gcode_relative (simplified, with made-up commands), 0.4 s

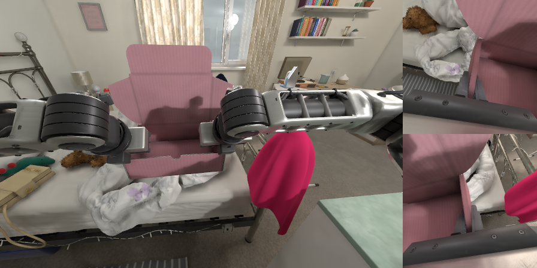R 448 -100 222, 67 0 -74, 0 -100 -1, 9. L 446 125 222, 66 1 -75, 0 -100 -1, 9. Base. Head -8 32. Camera 130 -12 459, 84 -12 -53, -14 -99 0

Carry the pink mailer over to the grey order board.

T1 G91 G1 X0.0 Y0.0 Z0.0 A0.0 B0.0 C0.0 S0.0
T2 G91 G1 X0.0 Y0.0 Z0.0 A0.0 B0.0 C0.0 S0.1
M100 (base) 9.3 0.0 -0.6
